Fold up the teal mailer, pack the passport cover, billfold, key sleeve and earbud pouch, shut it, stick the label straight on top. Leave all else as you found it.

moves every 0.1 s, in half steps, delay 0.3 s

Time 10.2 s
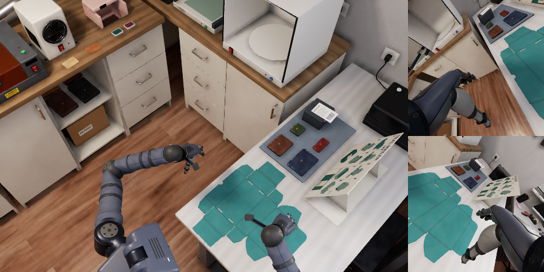C555 R567856383500600500561500579096t515488623i521606624m504606625r487607622l472604602e581843296 L486870468500600500439500421096t515512623i521394624m504394625r487393622l472396602e400859452

hold
B500500502
B500500506
B500500512
B500500518
B500500524
R498500502 L498500500 B500500530
B500500535
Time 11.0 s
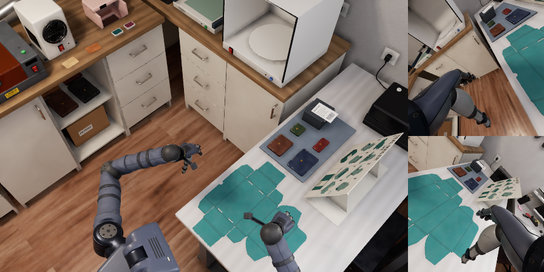C555 R566857386500600500560500580096t515488623i521606624m504606625r487607622l472604602e581843298 L483870469500600500441500420096t515512623i521394624m504394625r487393622l472396602e397859451

B500500540
L498500502 B500500545
B500500550
L498500500 B500500555
B500500559
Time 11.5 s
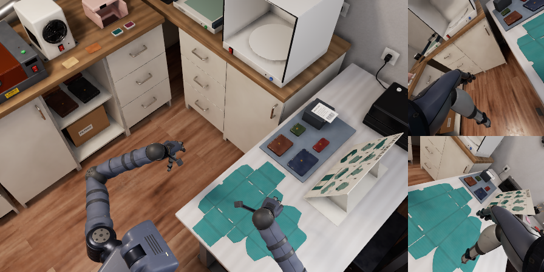C555 R557857402500600500549500587096t515488623i521606624m504606625r487607622l472604602e583843315 L463870473500600500451500413096t515512623i521394624m504394625r487393622l472396602e382859445

B500500563
B500500567
R498500502 B500500571
B500500574
L498500500 B500500576
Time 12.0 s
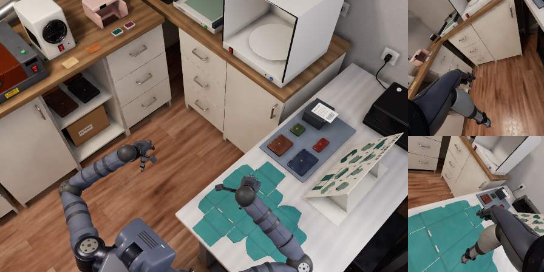C555 R536857425500600500528500596096t515488623i521606624m504606625r487607622l472604602e581843346 L429870474500600500472500404096t515512623i521394624m504394625r487393622l472396602e357859429

B500500578
B500500581
B500500583
B500500583
B500500584
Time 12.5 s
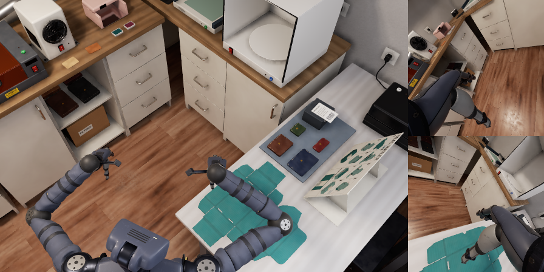C555 R503857448500600500499500600096t515488623i521606624m504606625r487607622l472604602e569843384 L386870463500600500501500400096t515512623i521394624m504394625r487393622l472396602e331859400

L500498498 B500500585
B500500585
B500500584
B500500583
B500500581
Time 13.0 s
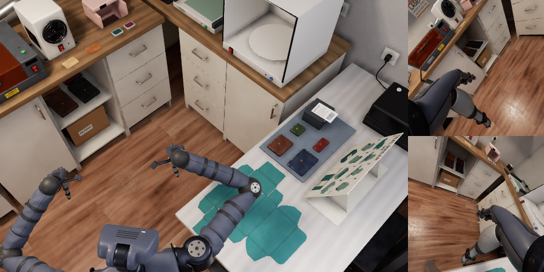C555 R460857460500600500467500594096t515488623i521606624m504606625r487607622l472604602e543843421 L345870438500600500533500406096t515512623i521394624m504394625r487393622l472396602e312859361

B500500579
B500500578
B500500576
B500500572
B500500568
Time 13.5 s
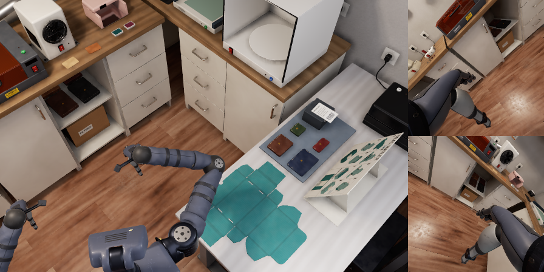C555 R417857459500600500440500580096t515488623i521606624m504606625r487607622l472604602e508843447 L314870402500600500560500420096t515512623i521394624m504394625r487393622l472396602e307859318

R502498500 B500500565
L502500502 B500500561
B500500557
B500500552
R502500500 B500500548
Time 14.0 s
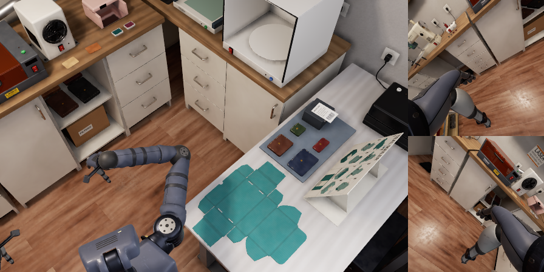C555 R382856447500600500421500561096t515488623i521606624m504606625r487607622l472604602e472843460 L298870365500600500579500439096t515512623i521394624m504394625r487393622l472396602e313859281

B500500542
B500500537
B500500532
B500500526
L500500502 B500500520
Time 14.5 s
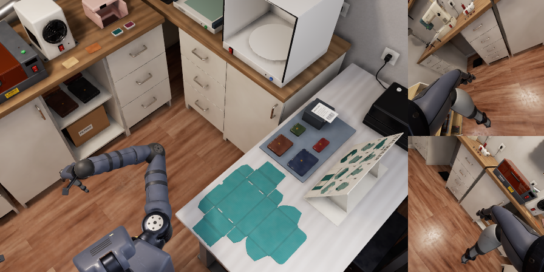C555 R360856434500600500411500545096t515488623i521606624m504606625r487607622l472604602e445843463 L293870337500600500589500455096t515512623i521394624m504394625r487393622l472396602e324859257

R502500502 B500500515
B500500509
L502498502
R502500500 B502500497
B506500491
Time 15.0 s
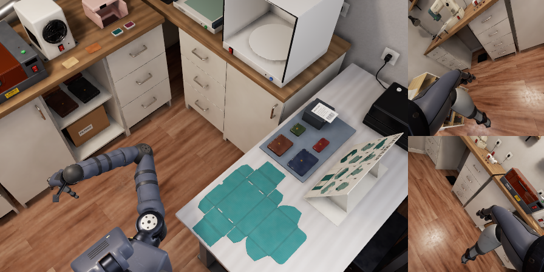C555 R351856426500600500407500538096t515488623i521606624m504606625r487607622l472604602e432843463 L292870325500600500593500462096t515512623i521394624m504394625r487393622l472396602e331859246

B510500485
B514500480
B517500475
R500500502 B521499470
R502500502 L500500502 B524499465
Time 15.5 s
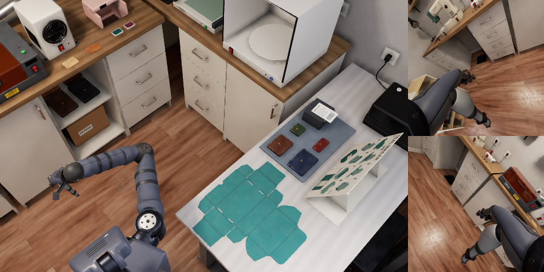C555 R352856430500600500408500540096t515488623i521606624m504606625r487607622l472604602e432843464 L289869331500600500592500460096t515512623i521394624m504394625r487393622l472396602e327859250

B528499461
B532499456
B535498451
B537498446
L502500504 B540498443
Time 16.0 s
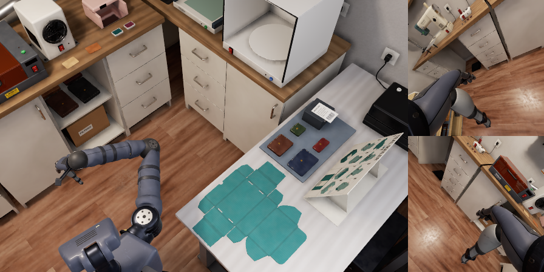C555 R355856447500600500414500552096t515488623i521606624m504606625r487607622l472604602e439843470 L280869356500600500586500448096t515512623i521394624m504394625r487393622l472396602e308859269

R502500502 B543498440
B546497435
B549497431
B551497429
B552496426
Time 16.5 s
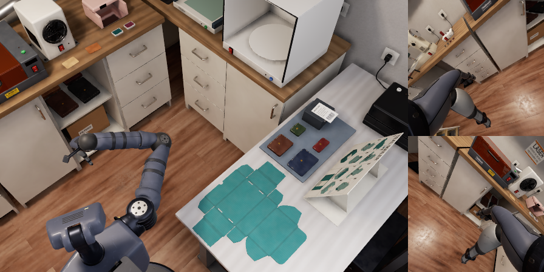C555 R364856474500600500428500569096t515488623i521606624m504606625r487607622l472604602e451843477 L271869402500600500572500431096t515512623i521394624m504394625r487393622l472396602e281859309

R502500500 B554496423
B556496423
B557496421
B558495418
B559495417
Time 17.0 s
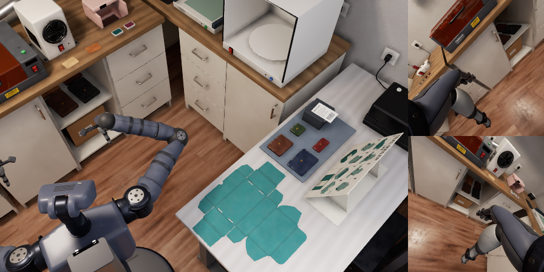C555 R385856504500600500450500587096t515488623i521606624m504606625r487607622l472604602e469843483 L276869462500600500550500413096t515512623i521394624m504394625r487393622l472396602e259859369

B559495417
B559495417
B560495417
B560495418
B559495418
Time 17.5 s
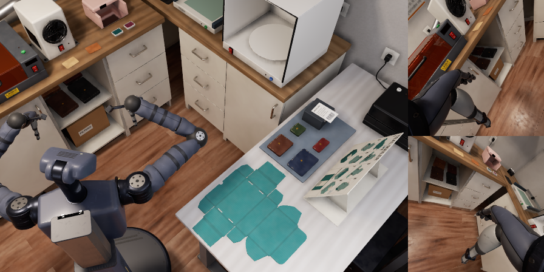C555 R418857530500600500481500598096t515488623i521606624m504606625r487607622l472604602e490843483 L300870525500600500519500402096t515512623i521394624m504394625r487393622l472396602e255859441

R502500498 B558495418
L502498498 B557495420
B556495422
B554495424
B553495427
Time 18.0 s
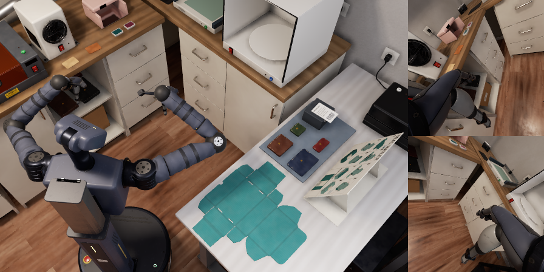C555 R457857544500600500513500599096t515488623i521606624m504606625r487607622l472604602e511843477 L344870577500600500487500401096t515512623i521394624m504394625r487393622l472396602e274859513

B551495430
B549496433
B547496438
B544496441
B541497445
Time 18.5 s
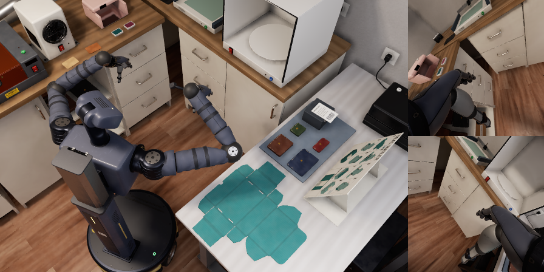C555 R495857545500600500541500591096t515488623i521606624m504606625r487607622l472604602e527843465 L397870609500600500459500409096t515512623i521394624m504394625r487393622l472396602e312859569

L498498498 B538497451
R498498500 B536498455
B533498459
B529498464
B525499469
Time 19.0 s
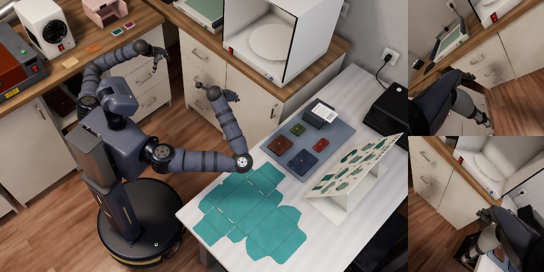C555 R525857538500600500561500579096t515488623i521606624m504606625r487607622l472604602e537843452 L444870623500600500439500421096t515512623i521394624m504394625r487393622l472396602e353859605

B522499476
R496498502 L496498500 B518499479
R498500502 B515499483
R498500502 L496500500 B511499487
B507499491
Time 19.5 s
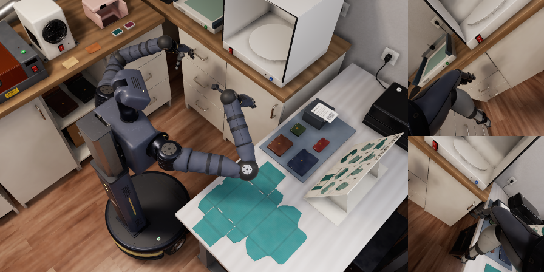C555 R542856531500600500572500569096t515488623i521606624m504606625r487607622l472604602e542843443 L474870627500600500428500431096t515512623i521394624m504394625r487393622l472396602e384859622

B503499495
L498498500 B501499496
B500499493
B500499488
B500499482
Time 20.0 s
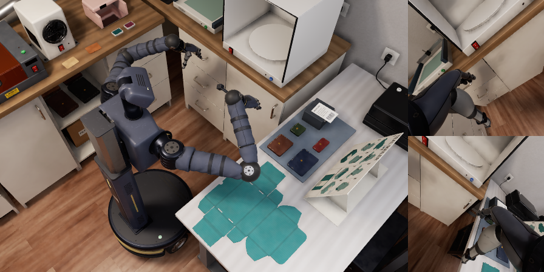C555 R546857530500600500574500567096t515488623i521606624m504606625r487607622l472604602e544843442 L481870628500600500426500433096t515512623i521394624m504394625r487393622l472396602e393859627

B500499478
R500500496 B500499474
L500500498 B499499470
B499499465
B500499460
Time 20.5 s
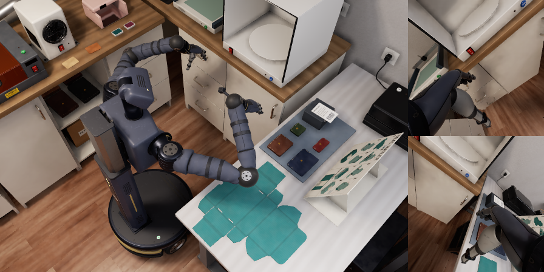C555 R548857522500600500578500563096t515488623i521606624m504606625r487607622l472604602e541843436 L489870624500600500422500437096t515512623i521394624m504394625r487393622l472396602e400859628

B500499456
L502500500 B500499453
B500499449
L500498498 B499499445
R500500498 B499499441
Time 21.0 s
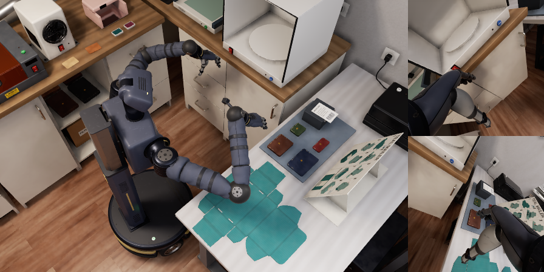C555 R551857502500600500586500550096t515488623i521606624m504606625r487607622l472604602e532843418 L508870611500600500414500450096t515512623i521394624m504394625r487393622l472396602e419859629

B499499436
B500499433
B500499431
B499499429
L500500500 B499499426
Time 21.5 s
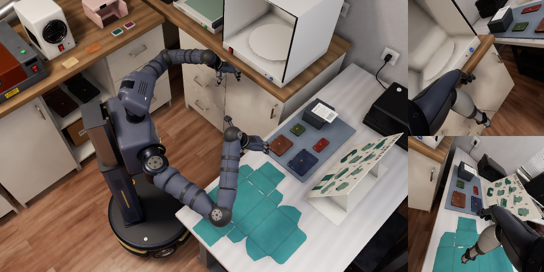C555 R550857470500600500596500530096t515488623i521606624m504606625r487607622l472604602e513843394 L532870586500600500404500470096t515512623i521394624m504394625r487393622l472396602e448859624

B499499422
B499499421
L500500498 B499499420
R498498500 B499499418
B499499417
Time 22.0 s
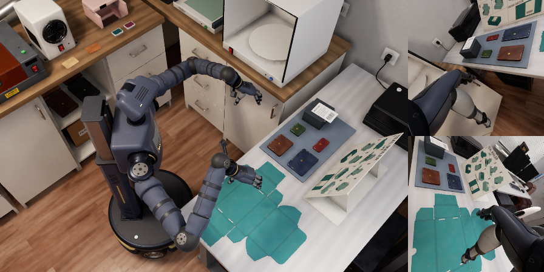C555 R538857433500600500600500501096t515488623i521606624m504606625r487607622l472604602e482843370 L554870549500600500400500499096t515512623i521394624m504394625r487393622l472396602e484859609

B499499415
B498499415
B498498415
B499498414
B499498414
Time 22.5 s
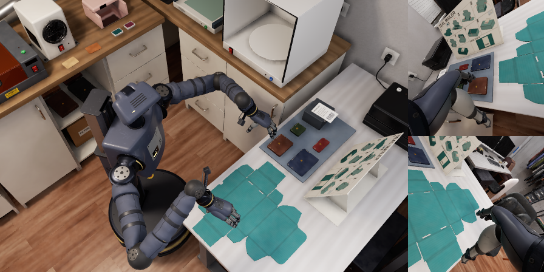C555 R513857397500600500595500470096t515488623i521606624m504606625r487607622l472604602e440843355 L565870502500600500405500530096t515512623i521394624m504394625r487393622l472396602e517859581

B498498416
B498498417
B498498417
B498498419
B498498421
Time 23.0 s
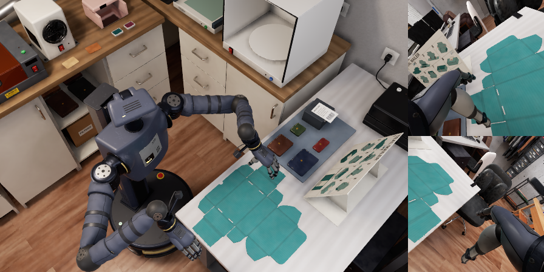C555 R477857370500600500581500441096t515488623i521606624m504606625r487607622l472604602e394843354 L560870453500600500419500559096t515512623i521394624m504394625r487393622l472396602e540859543

R500500500 B498498422
B498497424
B499497427
B499497430
B499497434
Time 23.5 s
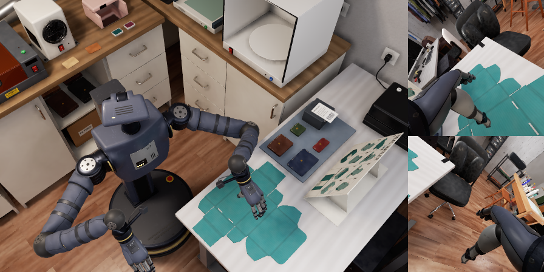C555 R437857357500600500559500419096t515488623i521606624m504606625r487607622l472604602e353843366 L541870411500600500441500581096t515512623i521394624m504394625r487393622l472396602e550859502

B499497437
B499497440
B499497444
L502500502 B500497447
R502500500 B500497452
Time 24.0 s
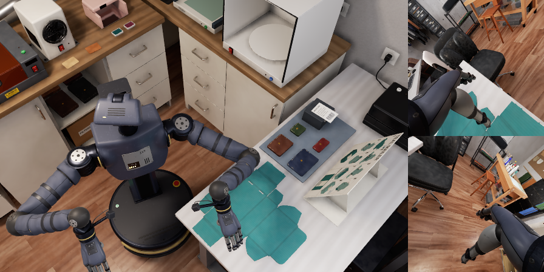C555 R401857355500600500536500407096t515488623i521606624m504606625r487607622l472604602e322843387 L516870381500600500464500593096t515512623i521394624m504394625r487393622l472396602e547859466

R502500500 B500497457
B500497461
B500497465
B500497470
B500497474
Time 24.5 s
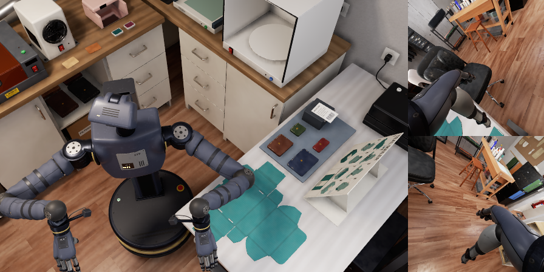C555 R375857360500600500518500402096t515488623i521606624m504606625r487607622l472604602e303843407 L493870364500600500482500598096t515512623i521394624m504394625r487393622l472396602e540859441

R502500500 L502500500 B500497478
B500497483
R502500500 L504498502 B501497489
B501497494
L500500500 B500497501
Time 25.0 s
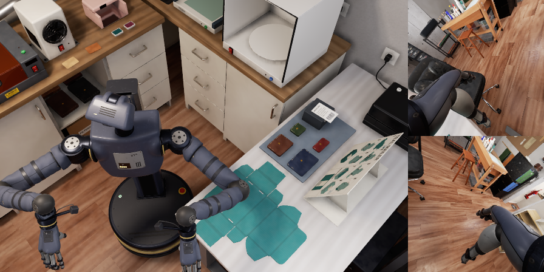C555 R362857365500600500508500400096t515488623i521606624m504606625r487607622l472604602e294843420 L479870357500600500492500600096t515512623i521394624m504394625r487393622l472396602e533859427

B496497509
R502498500 B491497519
B486497525
L504498504 B481497530
B476497536
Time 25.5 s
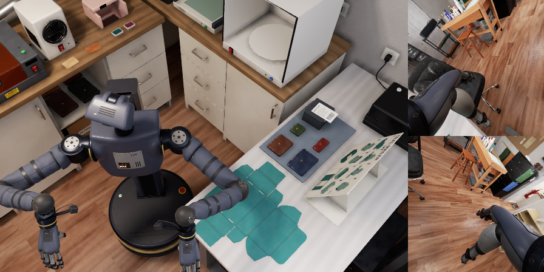C555 R364857365500600500509500400096t515488623i521606624m504606625r487607622l472604602e294843421 L481870359500600501491499600096t515512623i521394624m504394625r487393622l472396602e533859428

B472497542
R502498502 B469497546
B466497552
L500500502 B464497557
B463497562
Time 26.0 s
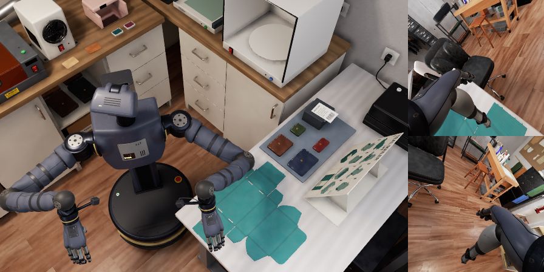C555 R388857371500600500528500404096t515488623i521606624m504606625r487607622l472604602e307843412 L504870388500600500472500596096t515512623i521394624m504394625r487393622l472396602e541859462

L500498502 B462497565
B461497566
B462497566
B464497564
R500500500 L500500500 B465498561
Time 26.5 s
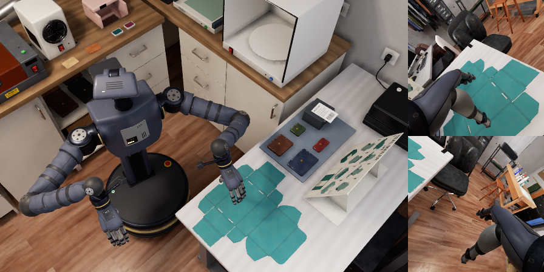C555 R418857389500600500554500416096t515488623i521606624m504606625r487607622l472604602e329843406 L525870437500600500446500584096t515512623i521394624m504394625r487393622l472396602e540859518

B468498556
B471499551
L500500498 B475499544
B479499536
R498502496 L498500496 B484500528
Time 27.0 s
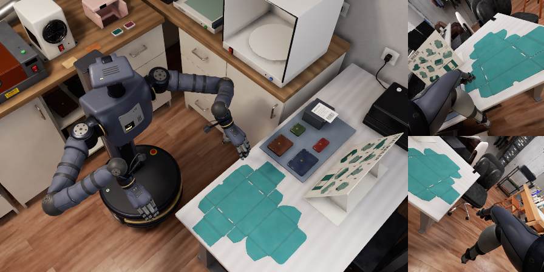C555 R441856414500600500574500433096t515488623i521606624m504606625r487607622l472604602e351843406 L531869489500600500426500567096t515512623i521394624m504394625r487393622l472396602e524859572

B489500519
B494500511
R498502498 L500502496
hold
hold
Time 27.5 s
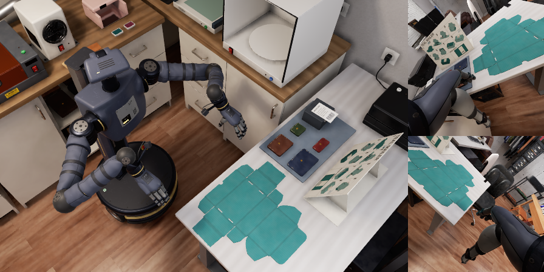C555 R448856426500600500581500442096t515488623i521606624m504606625r487607622l472604602e361843409 L529869512500600500418500558096t515512623i521394624m504394625r487393622l472396602e510859596

hold
hold
hold
hold
hold
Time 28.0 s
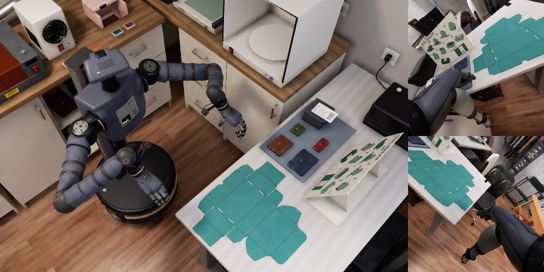C555 R448857426500600500582500442096t515488623i521606624m504606625r487607622l472604602e361843409 L529870511500600500418500558096t515512623i521394624m504394625r487393622l472396602e509859597

hold
hold
R500492500e500492500 L500492500e500492500
R500478500e500478500 L500478500e500478500
R500466500e500466500 L500466500e500466500
R498466502e500466500 L498466500e500466500
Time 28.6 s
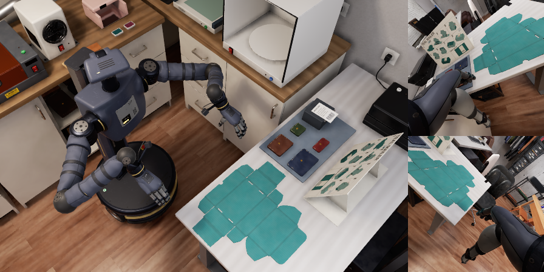C555 R448857427500600500582500442096t515488623i521606624m504606625r487607622l472604602e362843409 L529870512500600500418500558096t515512623i521394624m504394625r487393622l472396602e509859597

R500478502e500478500 L498478500e500478500
L500494500
R500500498
hold
hold
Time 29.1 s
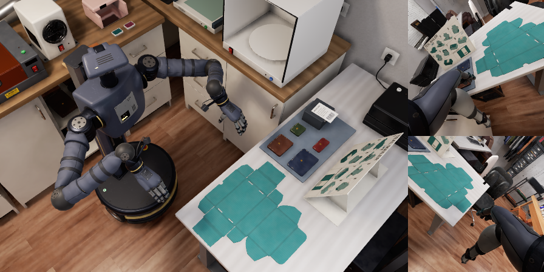C555 R448849427500600500582500442096t515488623i521606624m504606625r487607622l472604602e362836409 L529862512500600500418500558096t515512623i521394624m504394625r487393622l472396602e509852597

hold
hold
Li498500500m500512501r500507501l500501501
Li496500500m500543488r500533498l501518507
Li495500500m501559464r501562474l505549500
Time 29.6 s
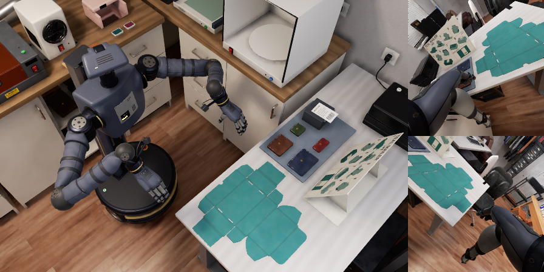C555 R448849427500600500582500442096t515488623i521606624m504606625r487607622l472604602e362836409 L529863512500600500418500558096t515512623i521394624m504394625r487393622l472396602e509852597

Lm502546454r502556453l507563474
Li498500500m502522464r501532449l505545454
Lm501505484r500508469l501518458
Lm501502493r501501488l500501479
Lm500500495r501500496l501500496
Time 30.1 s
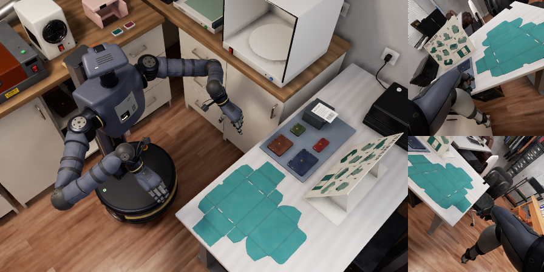C555 R448849426500600500582500442096t515488623i521606624m504606625r487607622l472604602e362836409 L529863512500600500418500558072t515512623i516396624m505454587r489457588l478454593e509852597

Rm500499500 Ll501500498
Ri498500500m500488501r500494501l500499500
Ri496500500m500457488r500467498l502482507 Lr500500499
Ri495500500m502442464r502438474l505451500 Ll500500499
Ri496500500m502454454r502443453l507437475
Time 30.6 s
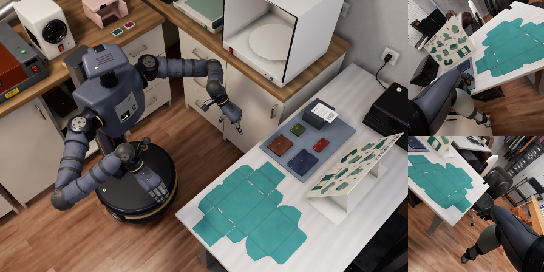C555 R448849426500600500582500442096t515488623i521606624m504606625r487607622l472604602e362836409 L529863512500600500418500558072t515512623i516395624m506456574r490460567l479461561e509852597

Rm502478464r503467451l505454453
Rr502492471l503482460
Rm500498493l500499479
Rm500500495l501500496
R515508493498500496500t500507501i500488501r500501495l501501496 L505508484498506498500t500493501i500507501
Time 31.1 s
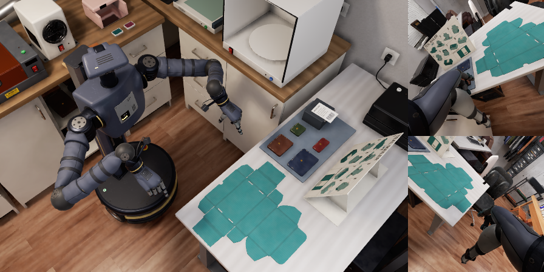C555 R448849426500600500582500442072t515488623i516605624m506544580r490540575l478538572e362836409 L529863512500600500418500558072t515512623i516395624m506456574r490460566l478461560e509852597

R544524476493498489500t500512501i500483501 L519526450493516493500t500488501i500511501
R566538462489496485500t500512501i500485501l500501498 L532540421487524491500t500488501i500512501
R574542457490496481500t500513500i500487500r500500499 L534546411485528491500t500487500i500512500
R572542459490496481500t500513500i500493500 L532546415485528491500t500491501i500510501l500500499
R570542460488496481500t500512500i500494500 L532546417485528489500t500497500i500503500
